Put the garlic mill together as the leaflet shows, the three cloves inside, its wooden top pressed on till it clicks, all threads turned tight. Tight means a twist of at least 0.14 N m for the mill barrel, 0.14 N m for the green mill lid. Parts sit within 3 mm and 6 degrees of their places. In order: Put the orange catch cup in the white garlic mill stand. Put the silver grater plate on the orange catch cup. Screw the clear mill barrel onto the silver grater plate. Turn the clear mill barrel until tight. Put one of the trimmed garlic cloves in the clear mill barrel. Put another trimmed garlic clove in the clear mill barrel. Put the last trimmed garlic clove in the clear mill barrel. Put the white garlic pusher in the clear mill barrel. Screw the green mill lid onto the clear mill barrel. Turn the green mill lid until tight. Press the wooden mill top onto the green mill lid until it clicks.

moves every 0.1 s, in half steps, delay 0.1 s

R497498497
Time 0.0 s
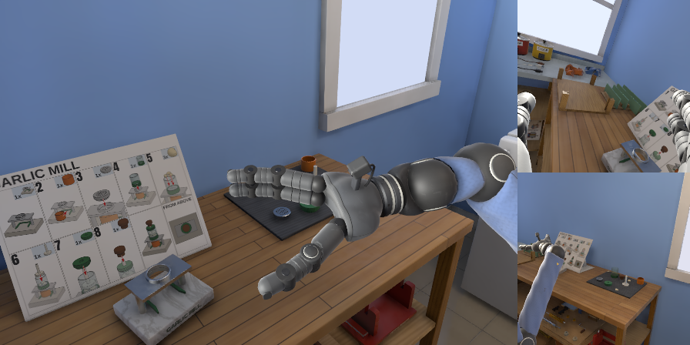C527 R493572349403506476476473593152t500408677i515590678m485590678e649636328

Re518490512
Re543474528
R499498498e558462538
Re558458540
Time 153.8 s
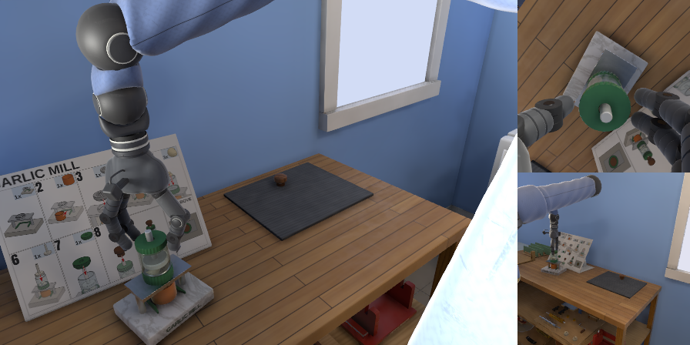C527 R442602384500600499403500526069t500454677i515545678m485545678e538481424

R500468500
R505456503503500505500
R510452506507500511500e530466511
R518456522512500522500e557464528
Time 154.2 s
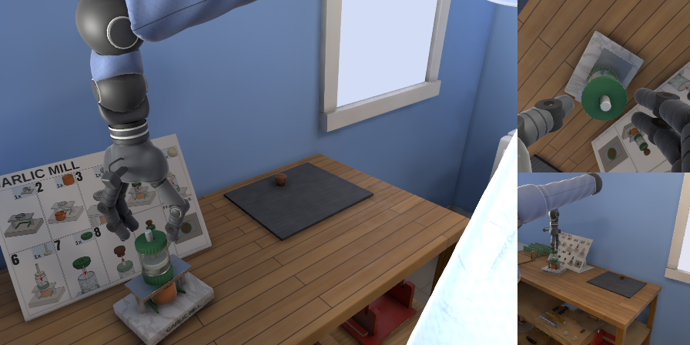C527 R443594385496600502403496526069t500454677i515545678m485545678e542475425

R531466539521500538500
R544478555528500550500t500505500i500495500m500495500
R550484563532500556500
R554494570531500554500t500505500i500495500m500495500e620512561
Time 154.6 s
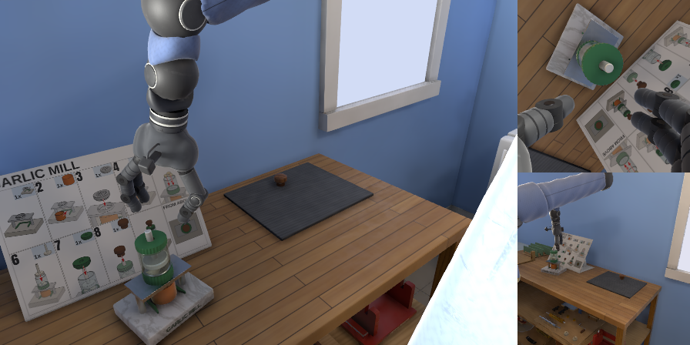C527 R451589399460589523413456520061t500457677i515541678m485541678e563471436

R556502576529500548500t500505499i500496499m500496499
R556506584529502540500t500501500i500499500m500499500
R558510592526504528500e609550549
R560516598521504517500e606542540
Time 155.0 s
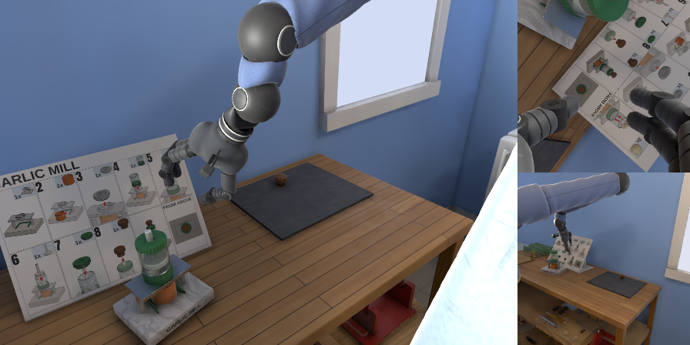C527 R463590418441570539427433510058t500459677i515540678m485540678e586478446

R559520602519504507500e602536533
R559522604516506500500e596534526
R559524604514506496500e588530520
R559528604512506492500e583524515
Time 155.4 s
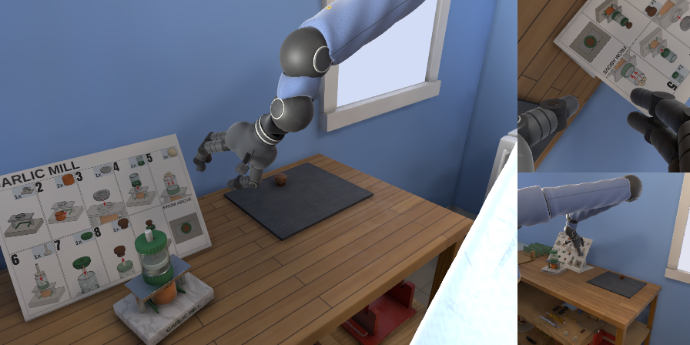C527 R474594438442566548427431506058t500459677i515540678m485540678e606484452

R557528603510506491500e573520511
R557530603508506490500e569520508
R557532603503506487500e564514506
R554534599493504481500e552508502
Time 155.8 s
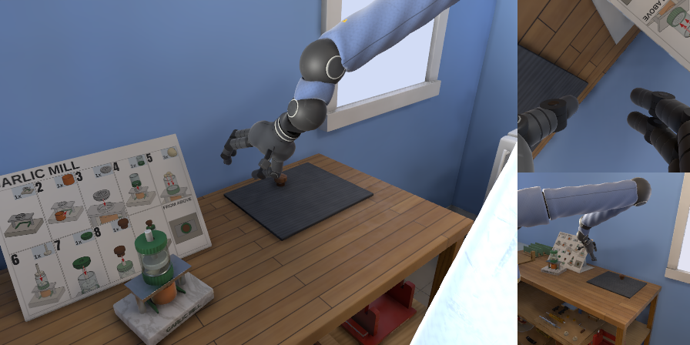C527 R487601460449568553423437506058t500459677i515540678m485540678e620486453

R551534598485504475500e537500500
R546536595476502471500e514494498
R543536592468502467500
R540534587463500462500
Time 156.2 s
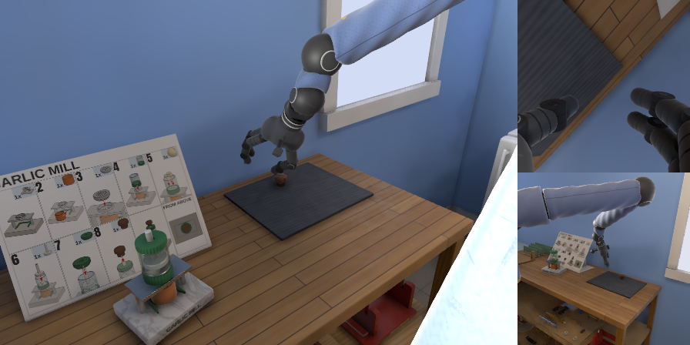C527 R499611483467587538410459517058t500459677i515540678m485540678e624485453

R536534581459500461500
R532530572459502463500e419510499
R524526560462502465500
R519520547467500470500
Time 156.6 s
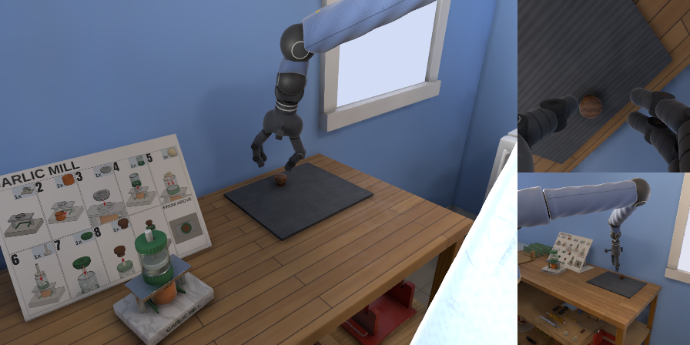C527 R506618497488598514404485524058t500459677i515540678m485540678e610487453

R513516534473500476500
R510510520484500486500
R504502507494502493500
hold
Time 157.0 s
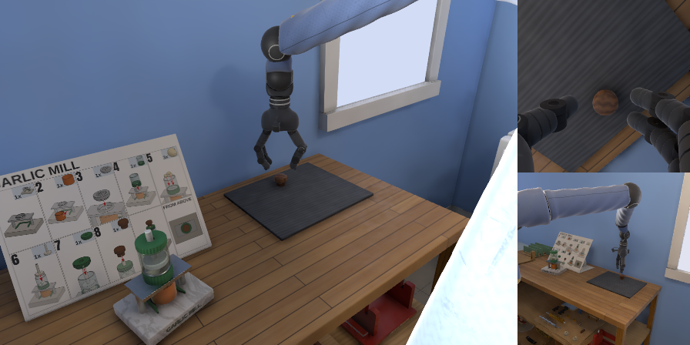C527 R509620502499600499403499526058t500459677i515540678m485540678e598490452

hold
R497498497
hold
hold
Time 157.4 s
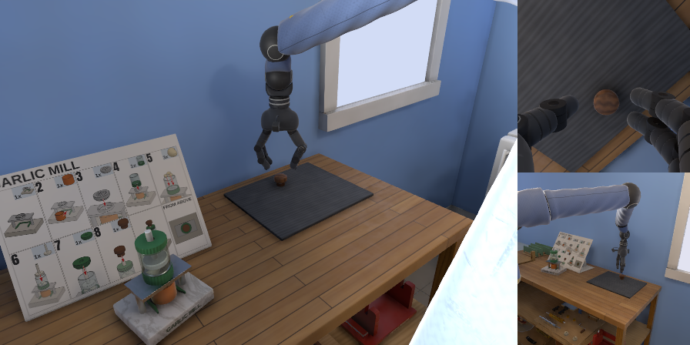C527 R508620501499600500403499526058t500459677i515540678m485540678e597490452

R497498497
hold
hold
hold
R500510508
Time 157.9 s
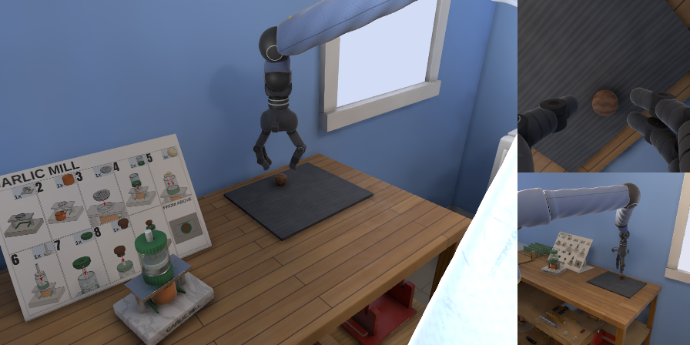C527 R508620501499600500403499526058t500459677i515540678m485540678e597490452

R501524520
R502530522
R502530516
R502536508e487552506
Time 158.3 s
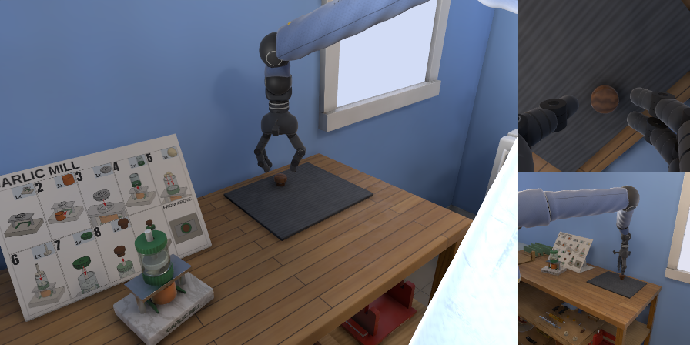C527 R508626506499600500403500526058t500459677i515540678m485540678e595495452

R501546502e489556505
R499540498e484546502
R499524498e485528500
R499506498502500499500e487518499
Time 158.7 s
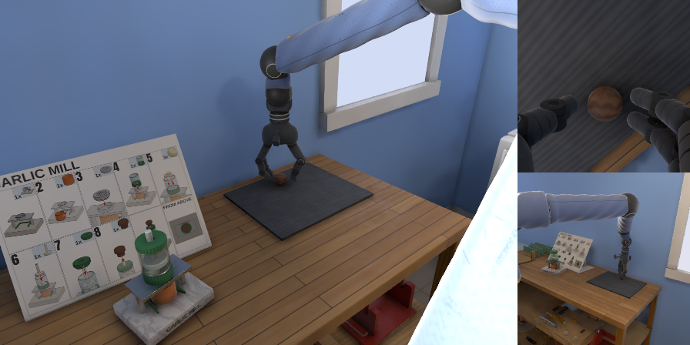C527 R508634507500600499403500526058t500459677i515540678m485540678e594503453

hold
R499498496
hold
hold
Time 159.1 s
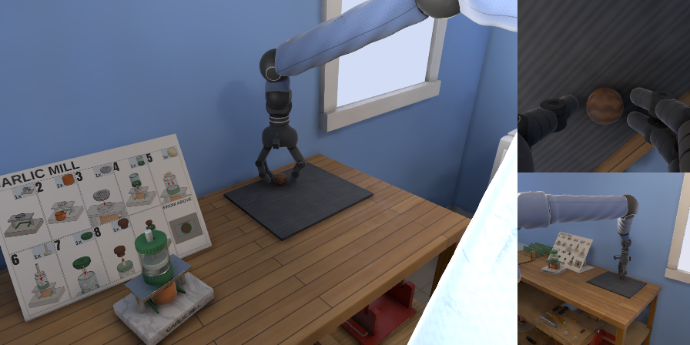C527 R508635507500600500403500526058t500459677i515540678m485540678e594503453

hold
R501494496
hold
hold
hold
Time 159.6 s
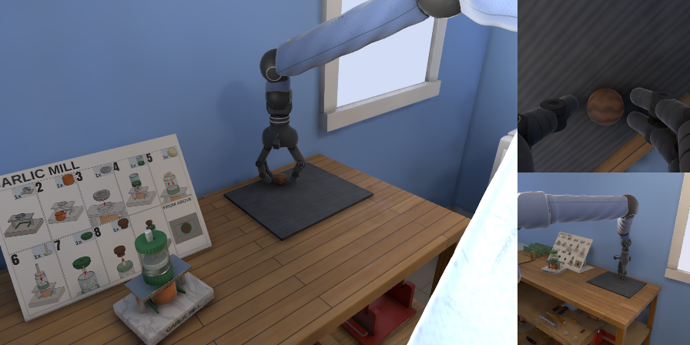C527 R509635507500600500403500526058t500459677i515540678m485540678e594503453

Ri500499500
R497498497t500505499i500496499m500496499
Rt500503500i500496500m500497500
Rt500505500i500495500m500495500
Rt500504500i500495500m500496500
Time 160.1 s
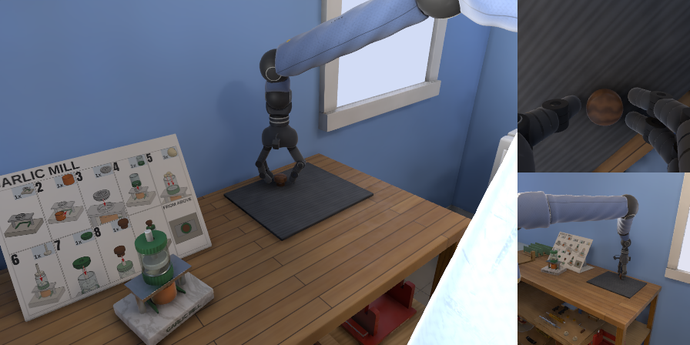C527 R508635507500600500403500526050t500463676i515535678m485536678e594503453

Rt500505500i500495500m500495500
Rt500505500i500495500m500495500
Rt500505500i500495500m500495500
Rt500505500i500495500m500496500
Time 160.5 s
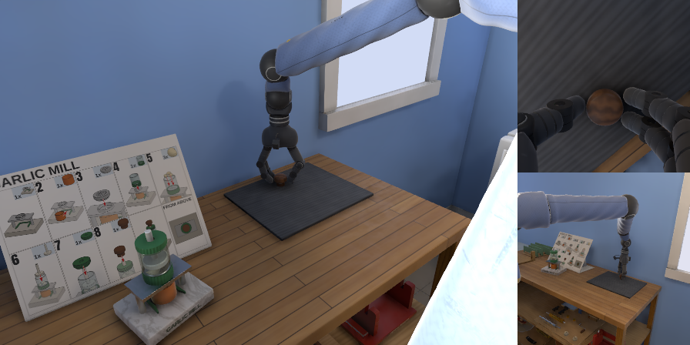C527 R508635507500600500403500526040t500469676i515530678m485531678e594503453

Rt500505500i500495500m500496500
Rt500505500i500495500m500496500
Rt500499500i500500499m500496500
Rt500506498i500495498m500496499
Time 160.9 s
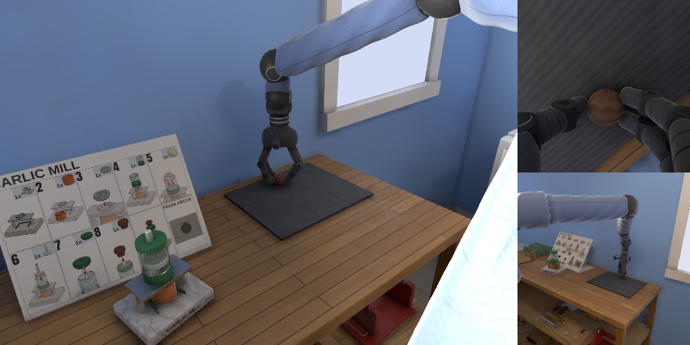C527 R508635507500600500403500526034t500471677i515528678m485528678e594503453

Rt500517494i500487496m500488496
Rt500527489i500480494m500482494
Rt500521492i500484495m500485495
R499490498
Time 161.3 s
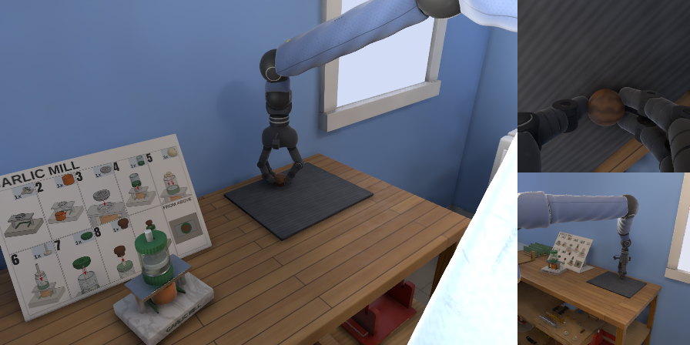C527 R508635507500600500403500526030t500474676i515526677m485527678e594503453

R499484498m500485495
R499478496t500520493
R499474496
R499474498
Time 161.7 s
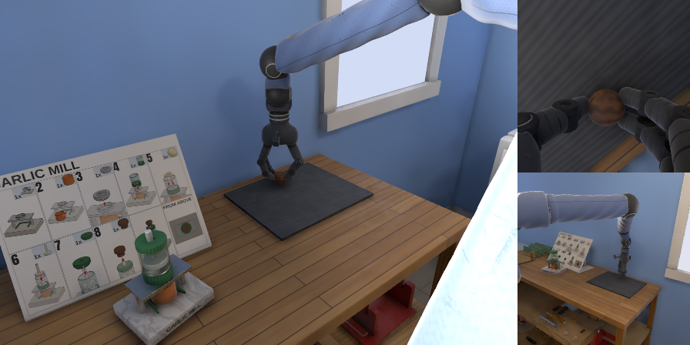C527 R508632506500600500403500526030t500474676i515526677m485527678e595501453

R499480498
hold
hold
hold
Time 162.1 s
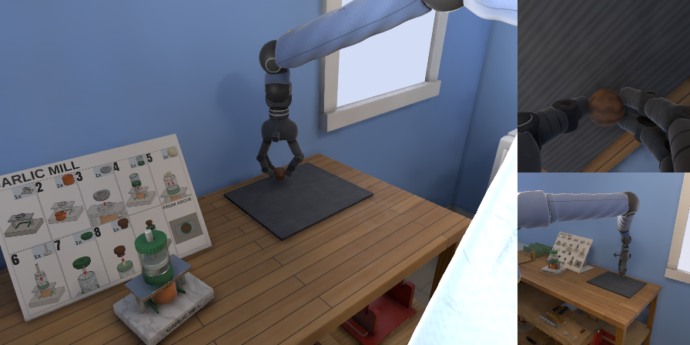C527 R508630506500600500403500526030t500474676i515526677m485527678e595500453

hold
R499488496
R495478491
R488464478
R481456462
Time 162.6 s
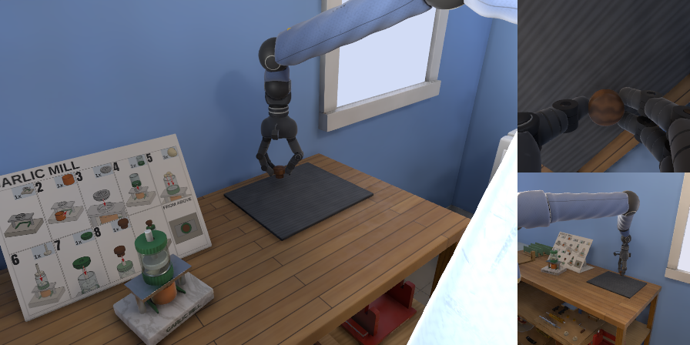C527 R507626505500600500403500526030t500474676i515526677m485527678e596498453

R466442437e490464492
R454432415
R446430399t500521492i500483495m500483494
R445434395t500524491i500481494m500481494
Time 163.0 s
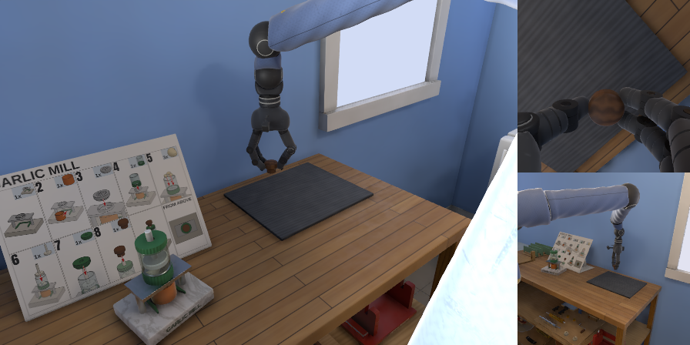C527 R497612486500600501403499526030t500474676i515526677m485527678e595489451

R443440395t500527489i500478493m500479493e467468486
R441446398t500528488m500478492e465470485
R443452395i500477492e458476484
R442452393e456478483
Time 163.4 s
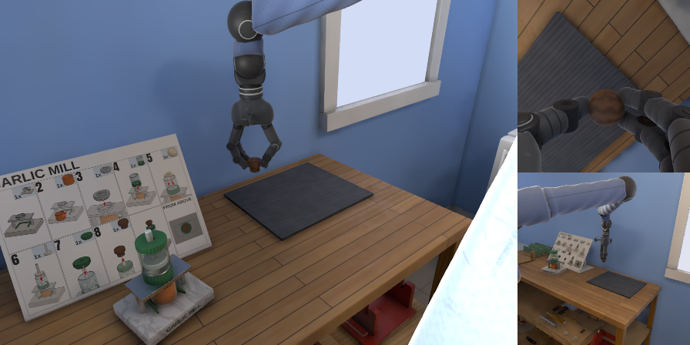C527 R487602467500600501404500526030t500474676i515526678m485527678e589481448

R442456391
R440460392e445468473
R442462391e437454465
R439462390e439462467
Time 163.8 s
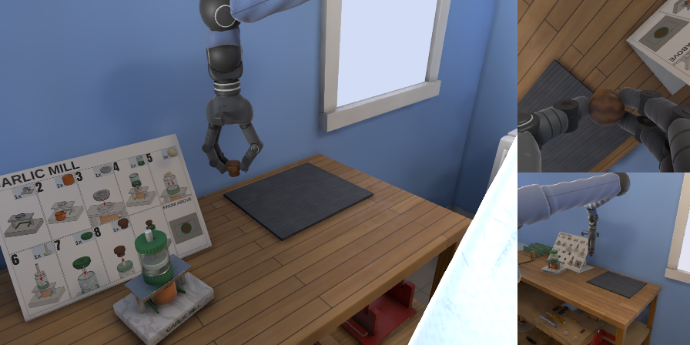C527 R473593442500600501403500526030t500474676i515526678m485527678e578473442

R441468388e440482471
R441472389e438492471
R439476390e436496470
R439478388e433498466
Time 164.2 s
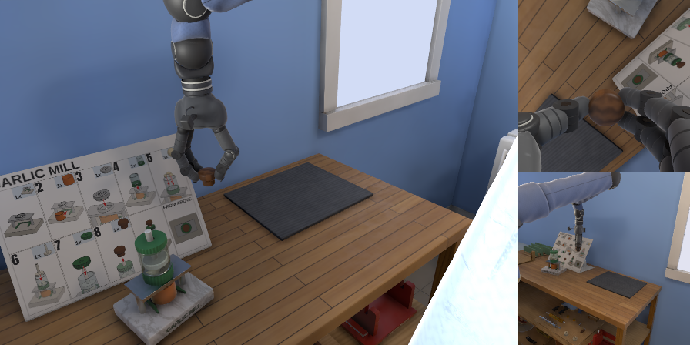C527 R462588422500600501404500526030t500474676i515526678m485527678e565469436

R440484386498498501500e430502463
R441488388e429504461
R446492401e434506464
R455496417e444508468
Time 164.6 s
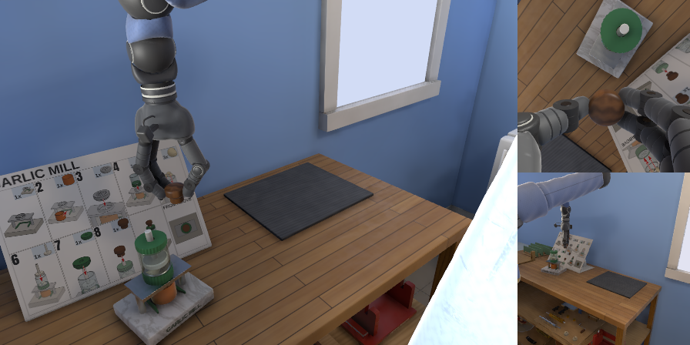C527 R449586400500600500403500525030t500474676i515526678m485527678e550469427

R467498439
R478498458
R490498478
hold
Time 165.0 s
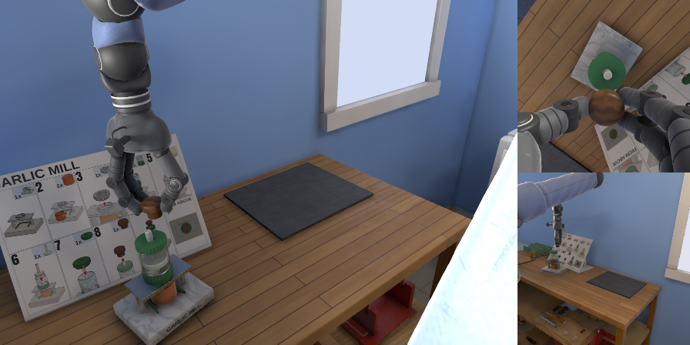C527 R444586390500600500403500526030t500474676i515526678m485527678e543469423

R501498498
hold
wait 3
R501498498
hold
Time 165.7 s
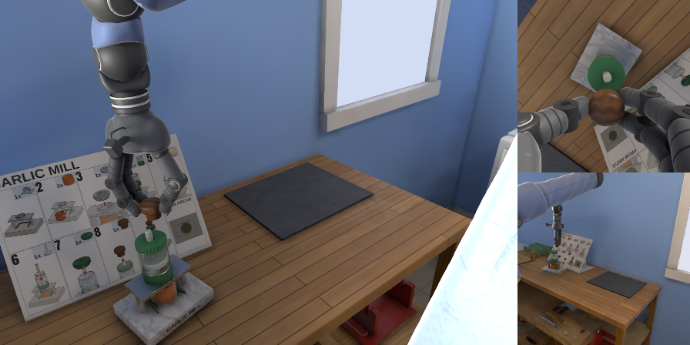C527 R444586390500600500403500525030t500474676i515526678m485527678e544470424

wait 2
R498500492
R496500485
R494502477
R493504473
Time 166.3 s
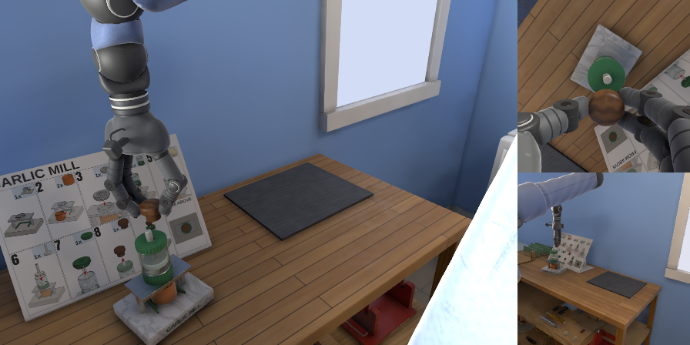C527 R444586389500600500403500525030t500474676i515526678m485527678e542470423

R493508475
R492508479
R496510486
R498512494
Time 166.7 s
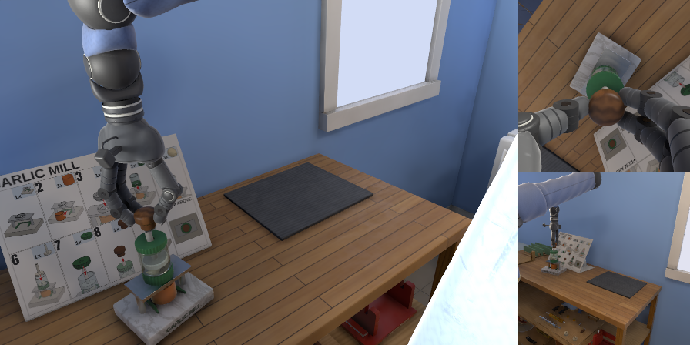C527 R442588384500600500403500525030t500474676i515526678m485527678e540472422

R501510498
R501508498
R501504498
R499502498
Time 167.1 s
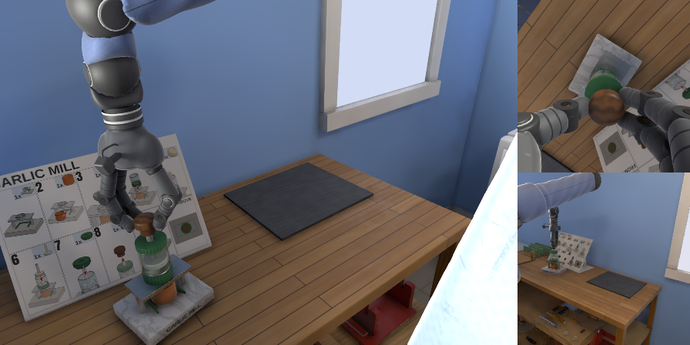C527 R442591384500600500403500525030t500474676i515526678m485527678e539473422

R499500498
hold
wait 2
R501500498
R501504498
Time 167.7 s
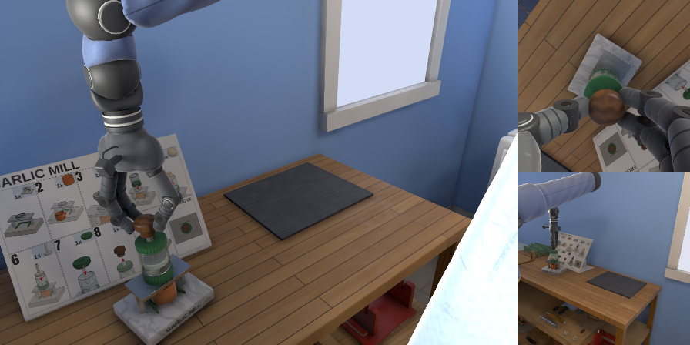C527 R442591384500600500403500525030t500474676i515526678m485527678e539474422

R502510499
R502512499e498506501
R501514498
R501520498t500527489m500477491
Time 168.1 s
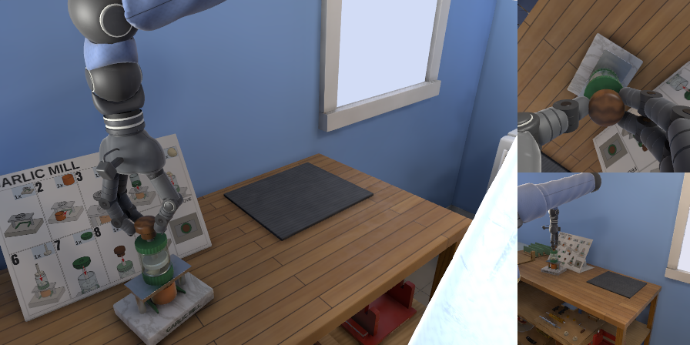C527 R442593384500600500403500525030t500474675i515526677m485527677e539474422

R502522499t500528488m500478492
R502522499
R502520499
R502516499
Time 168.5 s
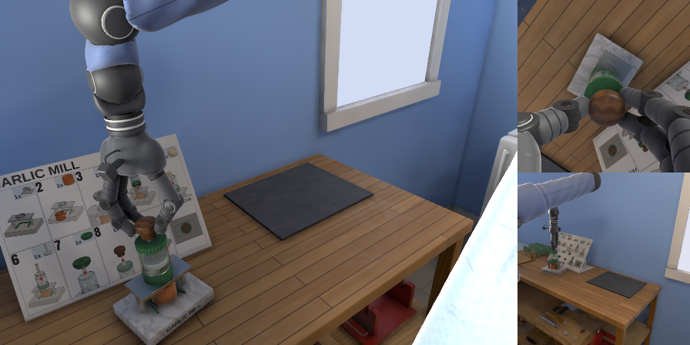C527 R442593384499600500403500525029t500475675i515527677m485527677e539474422

R502510499
R501502498
R501494498
R501488498
R501484498
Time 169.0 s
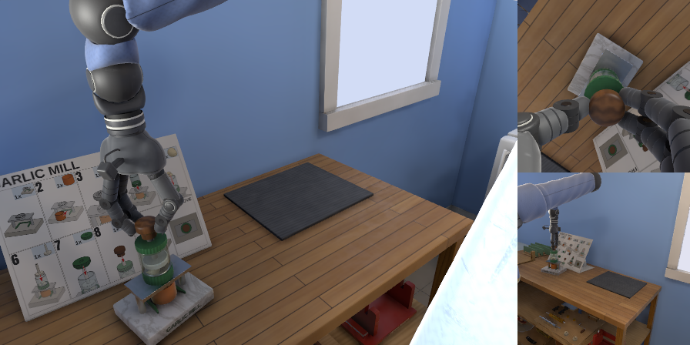C527 R442592384500600500403500525030t500475675i515526677m485527677e540474422

R501486498
R501492498
hold
hold
